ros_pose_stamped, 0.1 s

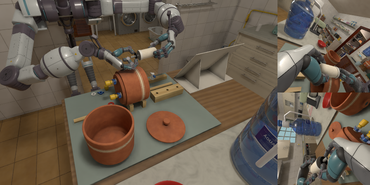R 696 269 280, 4 100 9, 80 2 -61, 16, tips 24 32 134, 26 81 135, 9 55 81. L 698 374 296, -5 -92 -39, -99 1 11, 41, tips 22 -28 153, 30 -88 154, 5 -90 154. Base. Camera 1372 -52 656, -68 35 -64, 44 90 2
right_pose: {position: {x: 0.6956, y: 0.2690, z: 0.2797}, orientation: {x: -0.612, y: -0.286, z: -0.341, w: 0.654}}
right_gripper: {position: 0.0158}
right_thumb: {thumb_x: 0.0238, thumb_y: 0.0321, thumb_z: 0.1336}
right_index: {index_x: 0.0259, index_y: 0.0814, index_z: 0.1351}
right_middle: {middle_x: 0.0090, middle_y: 0.0552, middle_z: 0.0811}
left_pose: {position: {x: 0.6983, y: 0.3741, z: 0.2960}, orientation: {x: 0.610, y: -0.570, z: 0.353, w: 0.423}}
left_gripper: {position: 0.0410}
left_thumb: {thumb_x: 0.0216, thumb_y: -0.0278, thumb_z: 0.1528}
left_index: {index_x: 0.0303, index_y: -0.0884, index_z: 0.1544}
left_middle: {middle_x: 0.0053, middle_y: -0.0900, middle_z: 0.1542}
base: {forward: 0.0000, left: 0.0000, turn_left: 0.000}

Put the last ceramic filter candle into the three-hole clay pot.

right_pose: {position: {x: 0.6955, y: 0.2687, z: 0.2798}, orientation: {x: -0.612, y: -0.285, z: -0.342, w: 0.654}}
right_gripper: {position: 0.0116}
right_thumb: {thumb_x: 0.0235, thumb_y: 0.0336, thumb_z: 0.1324}
right_index: {index_x: 0.0263, index_y: 0.0781, index_z: 0.1337}
right_middle: {middle_x: 0.0090, middle_y: 0.0553, middle_z: 0.0811}
left_pose: {position: {x: 0.6983, y: 0.3742, z: 0.2961}, orientation: {x: 0.609, y: -0.570, z: 0.353, w: 0.423}}
left_gripper: {position: 0.0263}
left_thumb: {thumb_x: 0.0249, thumb_y: -0.0548, thumb_z: 0.1458}
left_index: {index_x: 0.0294, index_y: -0.0715, index_z: 0.1496}
left_middle: {middle_x: 0.0058, middle_y: -0.0803, middle_z: 0.1514}
base: {forward: -0.0002, left: 0.0000, turn_left: 0.000}
